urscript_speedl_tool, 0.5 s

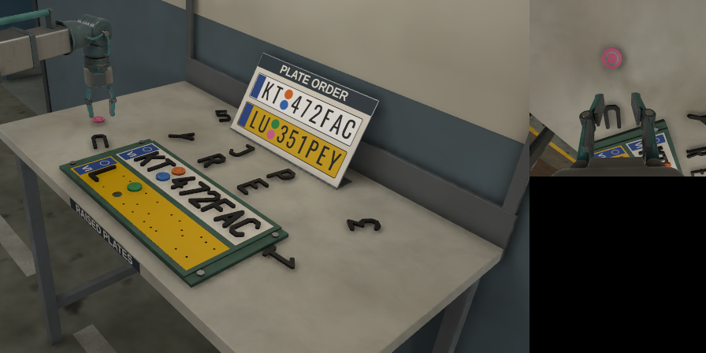R -409 660 1413, 1 100 0, 94 -1 34, 44. Camera 710, 4 51 86, 100 -7 0

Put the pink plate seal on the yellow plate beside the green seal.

speedl(in_tool([0.074, -0.012, 0.017, 0.01, 0.00, 0.14]), a=5)
rq_move(138)
